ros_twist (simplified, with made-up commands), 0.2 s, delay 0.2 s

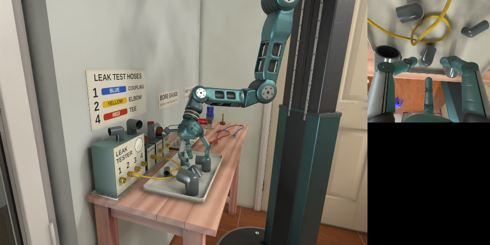R 410 25 881, -13 3 -99, -84 -54 10, 56, tips 0 -36 152, 31 18 152, -31 18 152. Base. Camera 648 741 1211, -26 -94 -24, -96 26 1

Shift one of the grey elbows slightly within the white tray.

twist: {linear: {x: -0.003, y: -0.004, z: -0.035}, angular: {x: -0.41, y: 0.00, z: 0.00}}
gripper: {position: 0.056}
thumb: {thumb_x: 0.000, thumb_y: 0.000, thumb_z: 0.000}
index: {index_x: 0.000, index_y: 0.000, index_z: 0.000}
middle: {middle_x: 0.000, middle_y: 0.000, middle_z: 0.000}
cmd_vel: {linear: {x: 0.000, y: 0.000}, angular: {z: 0.00}}
